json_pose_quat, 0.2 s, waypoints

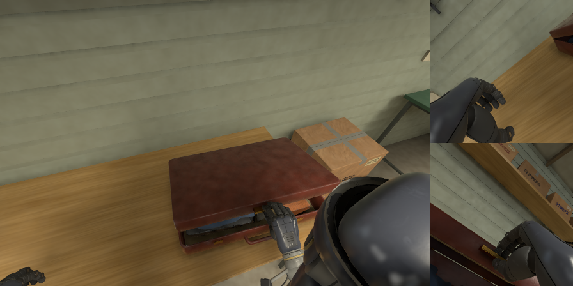R 294 -330 1034, 87 -21 -45, 44 -10 89, 4, tips 16 38 124, 21 57 125, 4 57 125, -12 58 121, -27 55 109. L 363 304 1081, 25 -5 -97, -94 20 -26, 42, tips 15 -18 124, 21 -75 125, 4 -76 125, -12 -76 121, -27 -78 109. Base. Head -27 46. Camera 104 -37 1669, 62 -32 -72, -46 -89 0
{"right": {"position": [0.294, -0.330, 1.034], "rotation": [0.410, 0.669, 0.529, 0.324], "gripper": 0.004, "thumb": [0.016, 0.038, 0.124], "index": [0.021, 0.057, 0.125], "middle": [0.004, 0.057, 0.125], "ring": [-0.012, 0.058, 0.121], "little": [-0.027, 0.055, 0.109]}, "left": {"position": [0.363, 0.304, 1.081], "rotation": [0.083, -0.624, 0.770, -0.102], "gripper": 0.042, "thumb": [0.015, -0.018, 0.124], "index": [0.021, -0.075, 0.125], "middle": [0.004, -0.076, 0.125], "ring": [-0.012, -0.076, 0.121], "little": [-0.027, -0.078, 0.109]}, "base": [0.000, 0.000, 0.000], "head": [-0.479, 0.798]}

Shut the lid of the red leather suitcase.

{"right": {"position": [0.286, -0.328, 1.011], "rotation": [0.422, 0.662, 0.523, 0.333], "gripper": 0.000, "thumb": [0.017, 0.052, 0.118], "index": [0.020, 0.050, 0.122], "middle": [0.005, 0.056, 0.125], "ring": [-0.012, 0.057, 0.121]}, "left": {"position": [0.362, 0.304, 1.081], "rotation": [0.083, -0.624, 0.770, -0.101], "index": [0.021, -0.074, 0.125], "little": [-0.028, -0.078, 0.109]}}
